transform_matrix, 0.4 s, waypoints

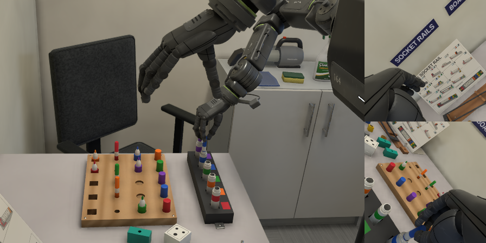R 363 -268 132, 8 -2 -100, 95 29 7, 5, tips 13 31 104, 21 47 106, 5 50 106, -8 34 54, -18 33 49. L 528 265 486, 0 0 -100, -100 0 0, 81, tips 13 10 103, 18 -89 104, 3 -90 105, -11 -90 102, -24 -88 86. Base. Camera 621 836 720, -15 -89 -43, -99 13 7
right matrix: -0.288 0.955 0.076 0.363 0.957 0.290 -0.024 -0.268 -0.045 0.066 -0.997 0.132; gripper: 0.005; thumb: 0.013 0.031 0.104; index: 0.021 0.047 0.106; middle: 0.005 0.050 0.106; ring: -0.008 0.034 0.054; little: -0.018 0.033 0.049
left matrix: 0.000 -1.000 -0.002 0.528 -1.000 0.000 0.000 0.265 0.000 0.002 -1.000 0.486; gripper: 0.081; thumb: 0.013 0.010 0.103; index: 0.018 -0.089 0.104; middle: 0.003 -0.090 0.105; ring: -0.011 -0.090 0.102; little: -0.024 -0.088 0.086
base: 0.000 0.000 0.000

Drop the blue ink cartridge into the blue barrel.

right matrix: -0.287 0.955 0.076 0.363 0.957 0.290 -0.025 -0.268 -0.046 0.065 -0.997 0.099; gripper: 0.002; thumb: 0.013 0.032 0.104; index: 0.020 0.046 0.105; middle: 0.005 0.048 0.105; ring: -0.008 0.034 0.053; little: -0.018 0.033 0.048
left matrix: 0.000 -1.000 -0.003 0.529 -1.000 0.000 -0.001 0.265 0.001 0.003 -1.000 0.486
